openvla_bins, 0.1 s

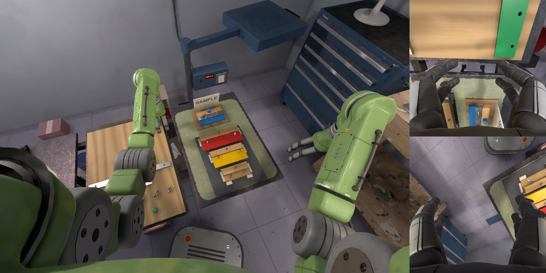R 374 73 634, 0 53 85, -99 -14 9, 126, tips 18 -74 147, 18 74 147, -18 74 147, -18 -74 147. L -204 -65 857, 0 53 85, -33 -80 50, 69, tips 18 43 146, 18 -42 146, -18 -43 146, -18 43 146. Base. Camera 781, 0 -53 -85

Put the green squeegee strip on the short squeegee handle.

128 128 128 128 128 128 255 128 128 128 128 128 128 128 128 128 128 128 128 114 124 135 128 128 128 140 128 128 128 128 128 128 128 128 128 128 128 128 128 128 128
